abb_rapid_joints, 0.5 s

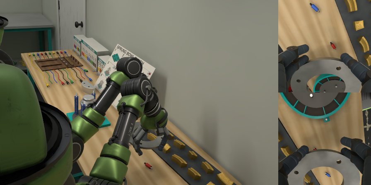R joints -46 41 81 -33 -97 -134, 553 185 181, -2 -1 -100, -98 20 2, 61, tips 0 -40 145, 12 38 146, -12 39 146. L joints 17 28 106 26 -102 148, 606 334 186, -1 2 -100, 88 -47 -2, 60, tips 0 40 145, 12 -38 146, -12 -38 147. Torso joints 638. Base. Camera 85 -468 783, 47 76 -44, 87 -49 9
T_ROB_R: MoveAbsJ [-46.2,40.7,81.0,-32.9,-97.4,-134.0], vmax, fine, tool0;
T_ROB_R: g_MoveTo 60.7;
T_ROB_R: Set_thumb [0.0,-39.5,145.4];
T_ROB_R: Set_index [11.5,38.0,146.4];
T_ROB_R: Set_middle [-11.5,38.6,146.5];
T_ROB_L: MoveAbsJ [16.9,27.7,105.7,26.4,-101.8,147.6], vmax, fine, tool0;
T_ROB_L: g_MoveTo 60.3;
T_ROB_L: Set_thumb [0.0,39.6,145.3];
T_ROB_L: Set_index [11.5,-37.6,146.4];
T_ROB_L: Set_middle [-11.5,-38.1,146.6];
Set_torso [638.1];
Set_base [0.0,0.0,0.0];

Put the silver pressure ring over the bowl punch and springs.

T_ROB_R: MoveAbsJ [-46.4,41.4,80.6,-32.4,-96.8,-133.5], vmax, fine, tool0;
T_ROB_R: g_MoveTo 46.1;
T_ROB_R: Set_thumb [0.0,-36.8,144.8];
T_ROB_R: Set_index [11.5,38.2,146.4];
T_ROB_R: Set_middle [-11.5,24.6,143.4];
T_ROB_L: MoveAbsJ [16.5,27.4,106.3,27.4,-102.2,147.9], vmax, fine, tool0;
T_ROB_L: g_MoveTo 45.5;
T_ROB_L: Set_thumb [0.0,36.5,145.3];
T_ROB_L: Set_index [11.5,-38.4,146.3];
T_ROB_L: Set_middle [-11.5,-31.5,145.8];
Set_base [-20.2,139.2,0.0];
